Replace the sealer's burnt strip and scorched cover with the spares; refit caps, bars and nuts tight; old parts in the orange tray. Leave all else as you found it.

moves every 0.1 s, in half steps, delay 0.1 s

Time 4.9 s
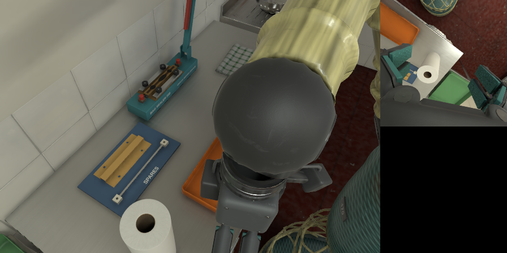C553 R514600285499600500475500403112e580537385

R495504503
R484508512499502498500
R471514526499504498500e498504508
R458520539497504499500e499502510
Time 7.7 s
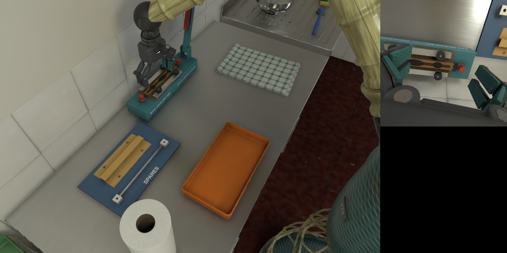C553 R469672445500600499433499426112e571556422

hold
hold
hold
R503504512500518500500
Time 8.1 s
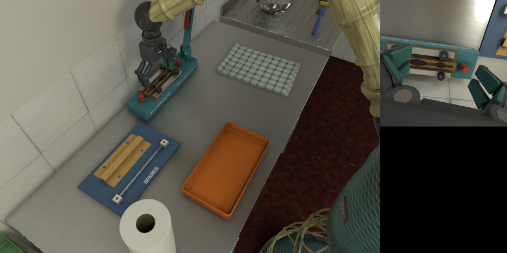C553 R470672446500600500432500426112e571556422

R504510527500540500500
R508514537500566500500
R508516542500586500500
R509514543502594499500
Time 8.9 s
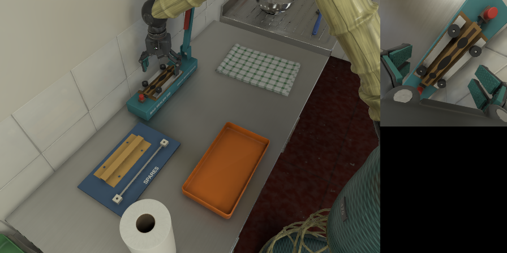C553 R473678462500600500404500527112e563558412

R506510531500548500500
R505506516502524499500
hold
R499498498
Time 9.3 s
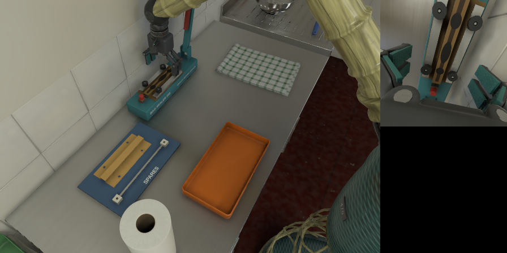C553 R474680468500600500417500556112e558561409

hold
R500502500
R499512498
R497526495
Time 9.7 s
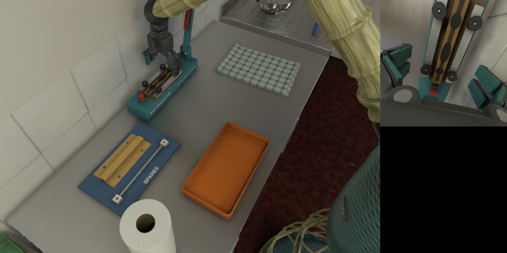C553 R474680468500600500417500555112e558561409

R497544495
R501558497
R502560499
R500554500
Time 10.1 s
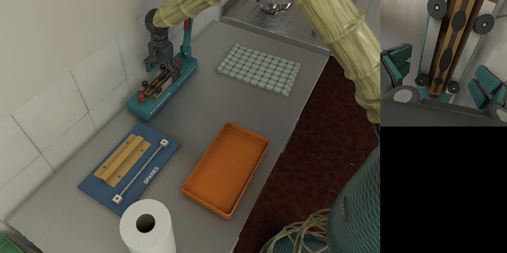C553 R474691467501600500417500555112e555565410

R499542498
R501530497
R502516499
hold
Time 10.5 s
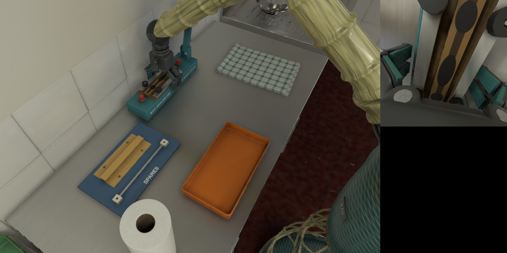C553 R474699467501600500417500555112e551569412

hold
R499496498500500500481
R499498498
hold
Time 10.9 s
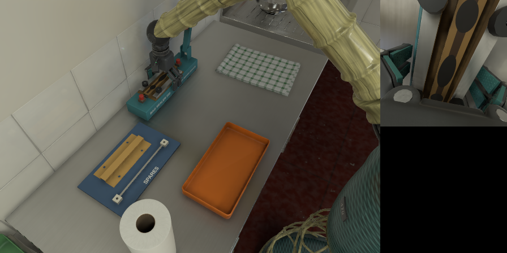C553 R473699467500600500417500555106e551570412

R502500499
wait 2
R502500499500500500504
R505500497
R509500495
R515500489
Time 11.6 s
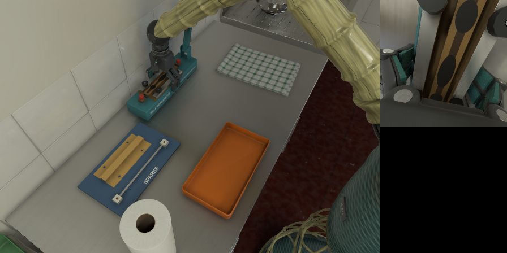C553 R473699467500600500417500555100e551569412

R523500484
R531500477
R536498474
R527498479
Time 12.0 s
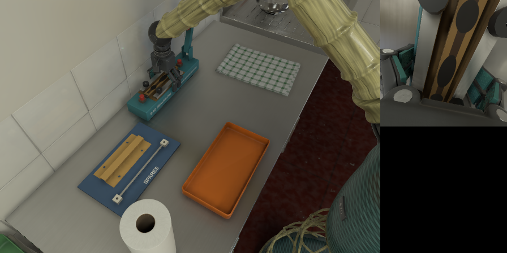C553 R475699466499600501418499558100e553567411

R518498487
hold
hold
R505498497499502498512
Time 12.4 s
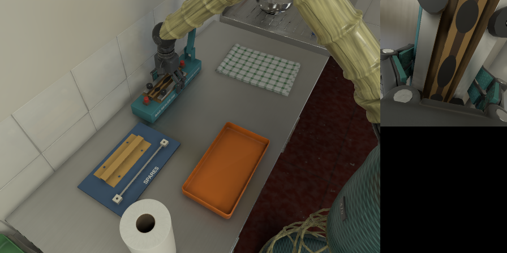C553 R478699464499600501416499554100e554565410

R502496499
R498478501
R498460501e516482500
R500436500
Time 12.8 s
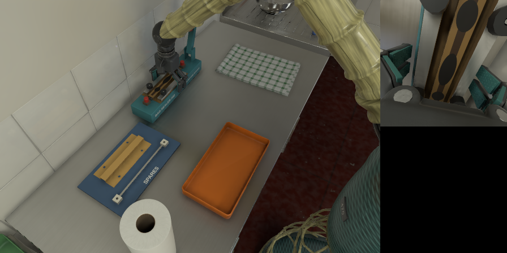C553 R478698464500600500416499555112e554565410

R501422497500502500460
R498430485500508500460
R493448472500518500460
R489468453499536498460
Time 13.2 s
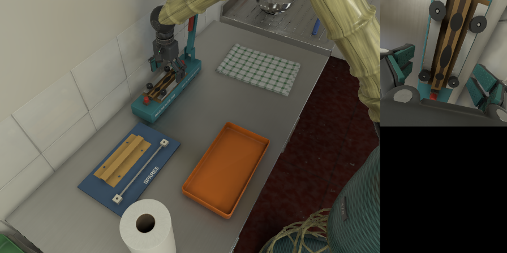C553 R478683463499600500418499557097e559558407

R488482435499552498464
R486492429500560500500
R488496435500560500500
R492498451500544500500
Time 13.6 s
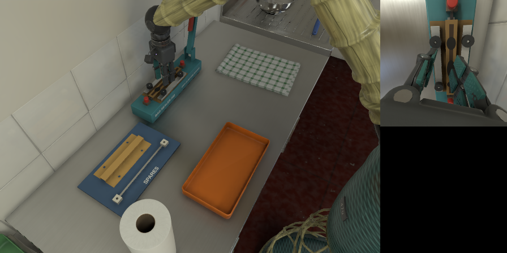C553 R476679451500600500442500582037e556556391

R493502465500526500500
R496500481500512500500
R499498494500504500500
hold
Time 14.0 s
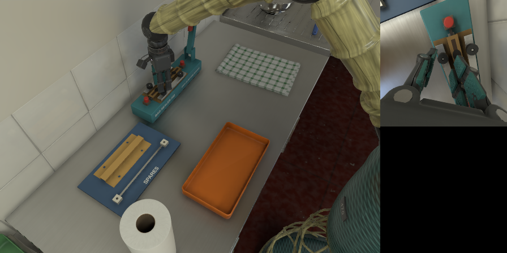C553 R474679443500600500463500593036e553556381

R501500502
R500502500
R502510499
R502520499
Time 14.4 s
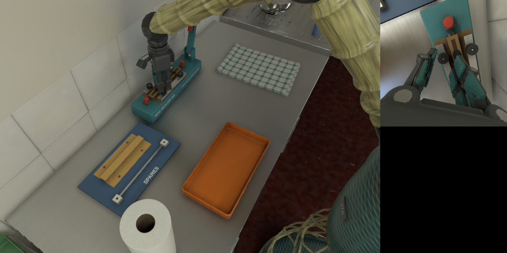C553 R474679443500600500463500593036e553556381

R502526499
R502524499
R502514499
hold
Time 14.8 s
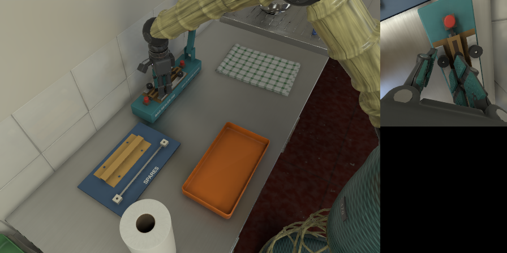C553 R474684443500600500463500593036e552558382

hold
hold
R499502498
R499504498
R500506500
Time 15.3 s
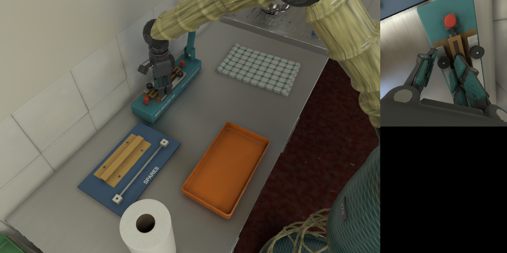C553 R474684443500600500463500593037e551558382

R500508500
R502510499
R502510499
R500508500
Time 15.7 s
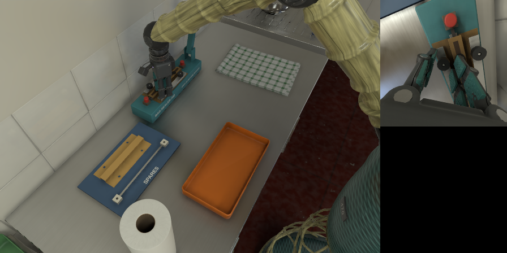C553 R475686443500600500463500593036e551559383

R499508498
R500500500
hold
hold
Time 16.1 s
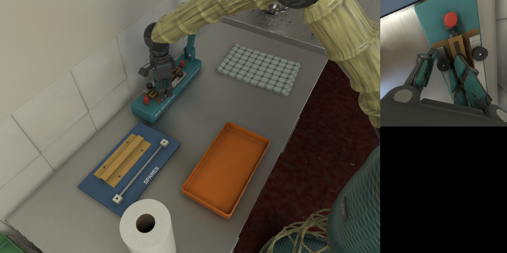C553 R475687443500600500463500593036e550559383

hold
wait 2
R499498498500500500497
R499496498500500500478
hold
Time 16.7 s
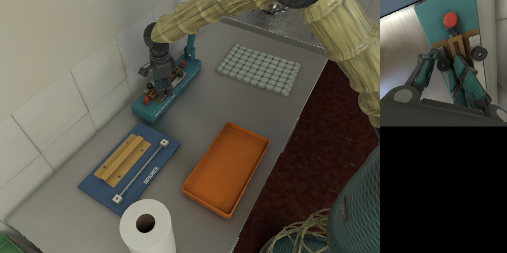C553 R474687443500600500463500593029e550559383

hold
hold
R500498500500492500500
R500498500500454500500
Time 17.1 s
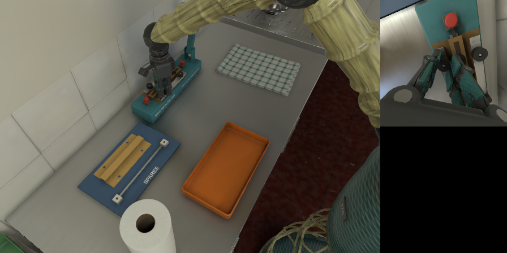C553 R474687443500600500461500592022e551559383

R500498500500412500500
R500498500498392501500
R500498500497388499500
R502498499497388499500e541492587
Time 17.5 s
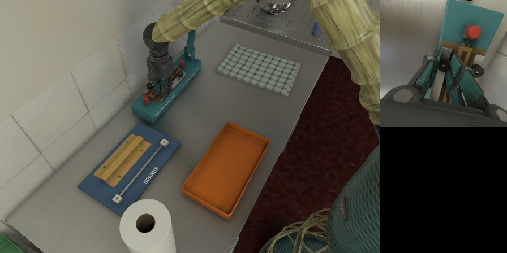C553 R474687443500600501415500552022e555557392

R502496499497390499500
R502496499497388499500
R502496499497388499500
R502496499497390499500e539514586
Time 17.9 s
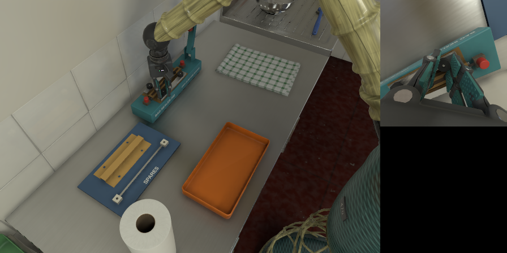C553 R474687443500600501404500471022e563556409

R502496499497390499500
R503496501497390499500
R503496501497390499500
R503496501497388499500e536532581
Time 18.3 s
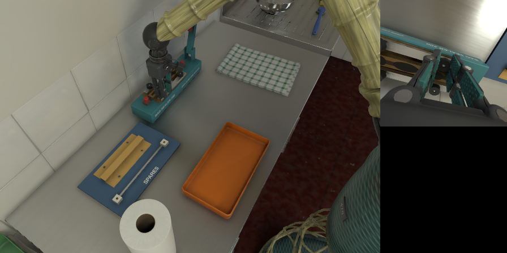C553 R474687443500600501458501409022e570560425

R503496501497390499500
R503496501497390499500
R503496501497390499500
R503496501497388499500e529544569
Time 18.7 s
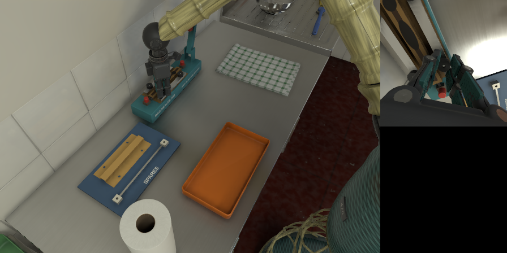C553 R474687443500600501538501408022e576567440

R504496502497388499500
R504496502497390499500
R504496502497396499500
R504496502500436500500
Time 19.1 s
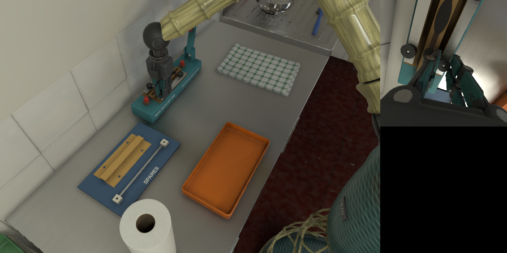C553 R474687443500600500594500466022e581575453

R504496502500478500500
hold
hold
R503498501502548499511e493486483
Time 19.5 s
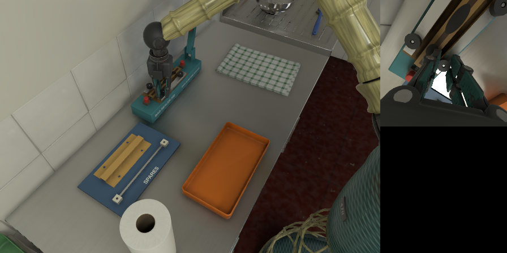C553 R474687443500600500599500485022e582579457

R503498501502596499500
R502498499502618499500
R500498496502620499500
R500498496502620499500e476458440
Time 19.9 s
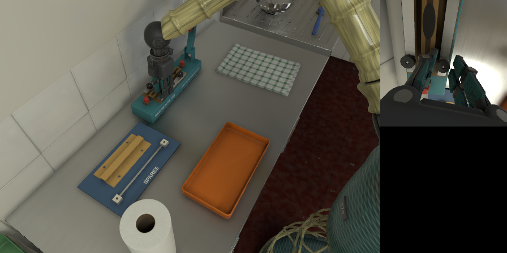C553 R475687443500600500567500426033e580573450

R500498500500618500500
R501500502500618500500
R500498500502618499500
R500498496502620499500
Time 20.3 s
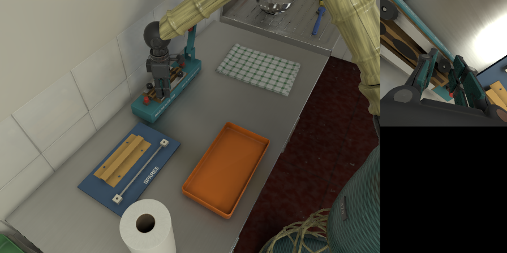C553 R474687443500600500484500401033e575564436

R500498496500618500500e467474424
R500500500500620500500
R501500502502620499500
R499500498502620499500e464488419
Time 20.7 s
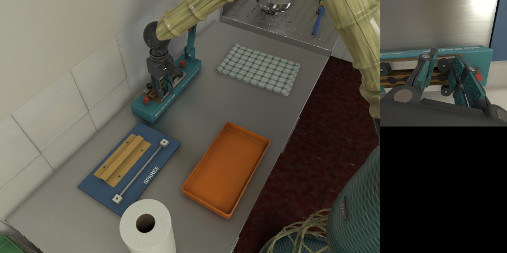C553 R474687443500600500413500451033e567558419

R500498496502618499500
R502500499500618500500
R500500500500618500500
R500500500502618499500
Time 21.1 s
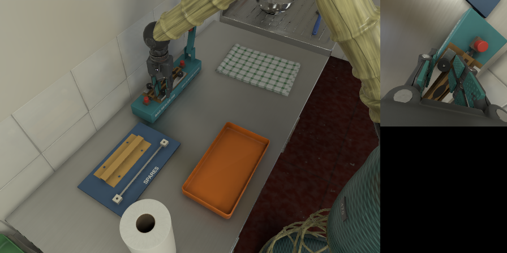C553 R474687443500600500407500537033e559556401

R500498500502608499481e464512426
R501498497500528500500
R502500499500436500500
R503500501500390500500
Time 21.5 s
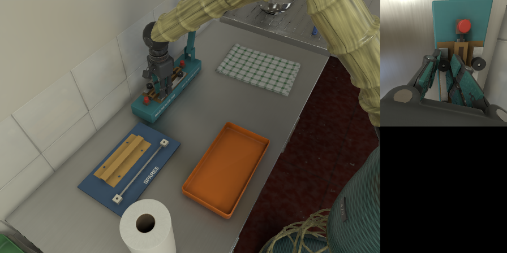C553 R474686443500600500432500573022e554558389

R502500499500380500500e541492590
R502500499497378499500
R502500499497378499504
R502500499497380499500
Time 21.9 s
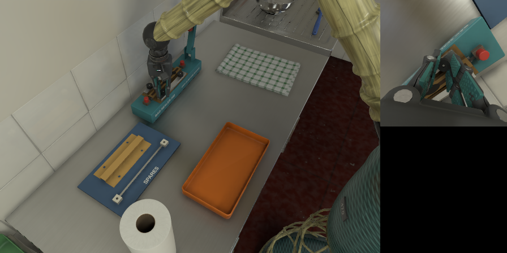C553 R474686443500600501402500482021e563556409

R502500499497380499500
R502500499497380499500e538524593
R500500500497382499500
R500500500497380499500
